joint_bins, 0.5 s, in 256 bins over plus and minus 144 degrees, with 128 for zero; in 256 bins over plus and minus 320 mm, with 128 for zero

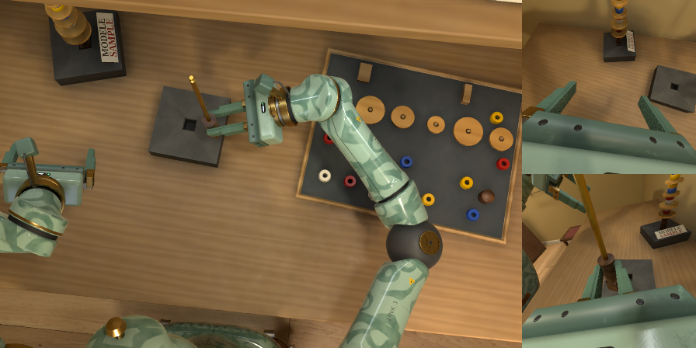R joints 95 29 -68 77 -68 78 -88, 602 -8 156, -19 91 -37, 98 20 0, 23. L joints 149 54 -103 138 117 -117 118, 504 248 217, 64 24 -73, 8 -97 -24, 110. Torso joints 148. Base. Camera 323 -120 1154, 19 2 -98, 10 -100 0

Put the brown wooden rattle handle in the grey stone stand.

125 124 127 128 127 126 127 28 128 128 128 128 128 128 128 255 128 128 128 128
